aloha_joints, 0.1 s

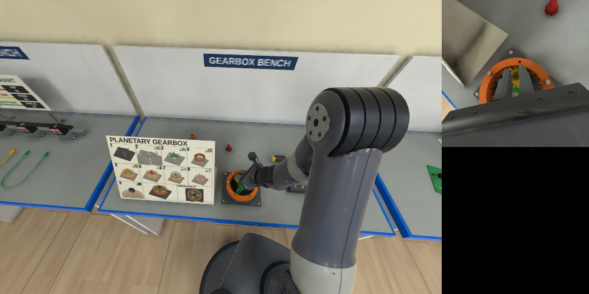R joints -31 43 119 111 30 26, 353 296 78, 14 63 -76, 98 -21 1, 15. Torso joints 534. Base. Camera 6 191 751, 53 30 -80, 49 -87 0
[-0.533, 0.747, 2.074, 1.944, 0.530, 0.454, 0.13, 0.534, 0.000, 0.000, 0.000]

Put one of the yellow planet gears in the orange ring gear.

[-0.534, 0.766, 2.071, 1.970, 0.536, 0.425, 0.06, 0.534, 0.000, 0.000, 0.000]
